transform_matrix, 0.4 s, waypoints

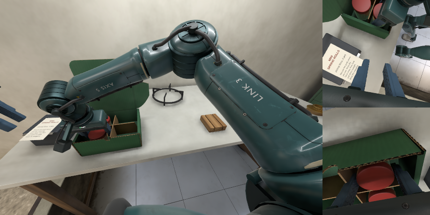R 452 105 54, 33 -5 -94, 14 99 0, 66. L 439 273 178, -1 -38 -92, -100 0 1, 28. Base. Head -19 36. Camera 112 -29 373, 77 -27 -58, -33 -94 0
right matrix: -0.933 0.143 0.331 0.452 0.133 0.990 -0.050 0.105 -0.334 -0.003 -0.942 0.054; gripper: 0.066
left matrix: 0.004 -1.000 -0.009 0.439 -0.924 -0.001 -0.383 0.273 0.383 0.010 -0.924 0.178; gripper: 0.028
base: 0.000 0.000 0.000
head: -0.336 0.621

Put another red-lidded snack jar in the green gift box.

right matrix: -0.933 0.142 0.331 0.451 0.133 0.990 -0.050 0.104 -0.334 -0.003 -0.942 0.073
